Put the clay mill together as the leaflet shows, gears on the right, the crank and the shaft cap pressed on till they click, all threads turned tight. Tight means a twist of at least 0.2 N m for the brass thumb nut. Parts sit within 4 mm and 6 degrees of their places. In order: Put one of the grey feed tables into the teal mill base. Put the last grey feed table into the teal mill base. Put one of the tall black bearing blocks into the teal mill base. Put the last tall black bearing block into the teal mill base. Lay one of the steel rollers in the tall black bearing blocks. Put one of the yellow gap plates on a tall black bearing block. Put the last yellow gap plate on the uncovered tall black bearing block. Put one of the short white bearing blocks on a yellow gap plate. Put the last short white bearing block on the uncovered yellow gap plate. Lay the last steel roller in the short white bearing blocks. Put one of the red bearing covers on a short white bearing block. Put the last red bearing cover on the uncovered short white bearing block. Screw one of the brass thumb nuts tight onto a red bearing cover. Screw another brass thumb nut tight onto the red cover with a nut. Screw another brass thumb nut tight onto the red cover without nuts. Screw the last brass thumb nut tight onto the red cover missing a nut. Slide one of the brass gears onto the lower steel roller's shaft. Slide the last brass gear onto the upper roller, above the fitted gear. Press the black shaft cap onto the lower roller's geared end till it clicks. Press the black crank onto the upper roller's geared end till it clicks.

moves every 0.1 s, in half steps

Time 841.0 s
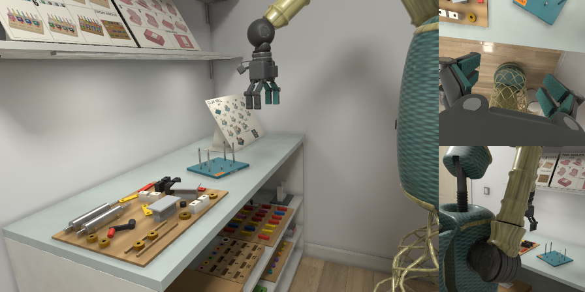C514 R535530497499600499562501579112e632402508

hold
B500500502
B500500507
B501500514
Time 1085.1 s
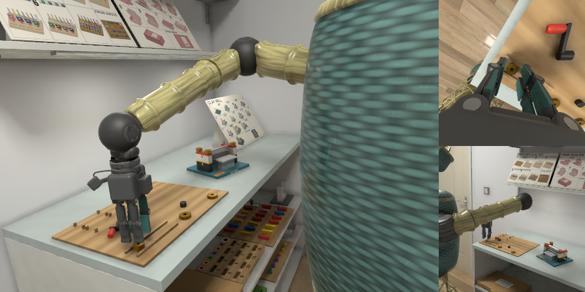C514 R446586405500600499515500599031e522490489

R500528498e496518501
R500518498e496512499
R500508498e498504500
hold
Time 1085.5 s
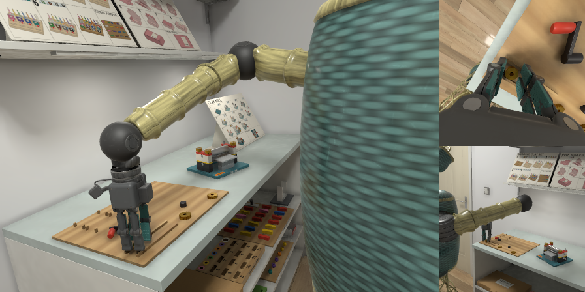C514 R446591405500600499515501599031e521493489

hold
R500500500
R500500500502500500469
hold
hold
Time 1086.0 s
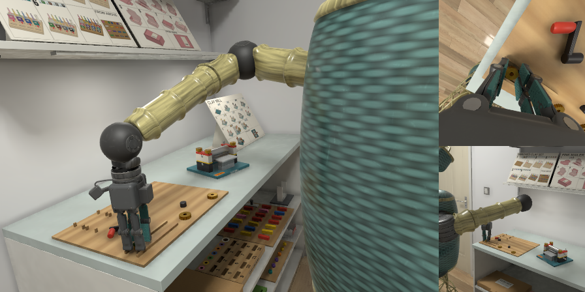C514 R446591405500600500515500599022e521493489

hold
hold
hold
R501482504500498502500
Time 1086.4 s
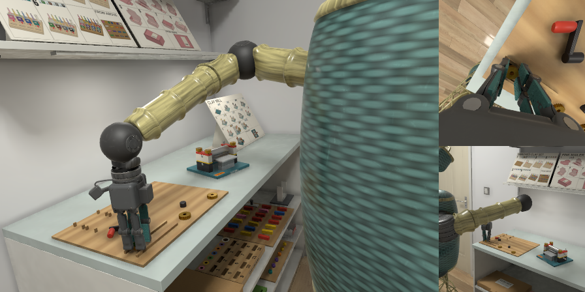C514 R446591405500600500515500599021e521493489

R503466513500494502500e518486512
R511466533500486500500e533486526
R520478556500474498500e545494537
R525482576500464500500e562496550
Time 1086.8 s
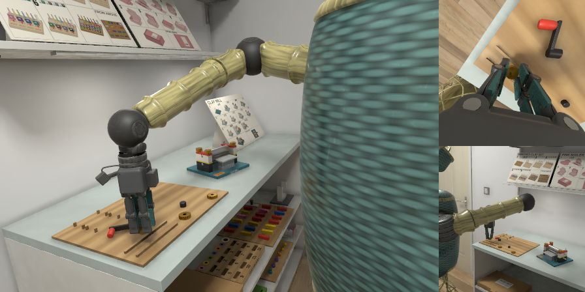C514 R449584414500600500500500600021e528490494

R530482589500458500500e572498554
R533480596500456498500e576500553
R534480598500454498500e579498549
R532482598500452500500e580498545
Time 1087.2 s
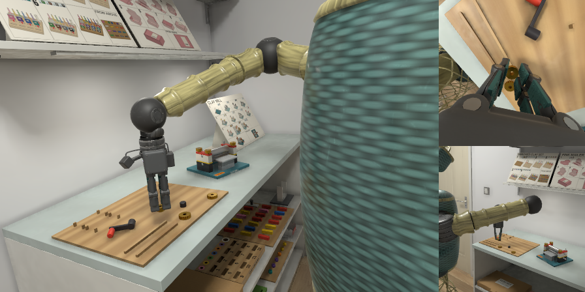C514 R456580435500600499467500594021e544490505

R532482598500452500500e582500544
R534482600502454499500e581502540
R534480600502454499500e580502535
R532480600500454500500e579502531
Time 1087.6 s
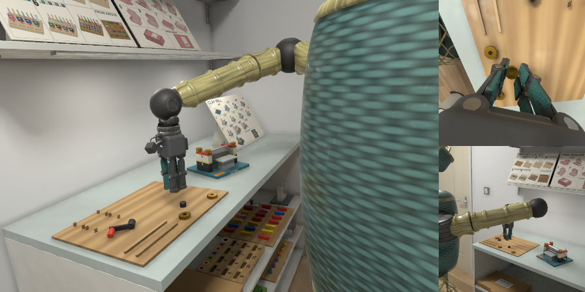C514 R464576457500600500436500577021e562490514

R532480598500454500500e579504529
R534482598502452500500e575504524
R532482598502452500500e573506521
R532480598500452498500e572506519
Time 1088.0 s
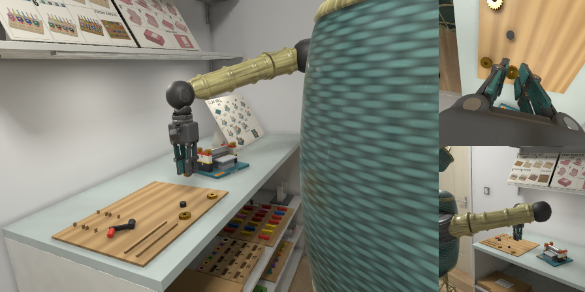C514 R471572478500600499413500550021e579492520

R532480598500454498500e563502513
R530482598502454500500e561502510
R532482598502452500500e561506510
R532480598502452500500e555508509
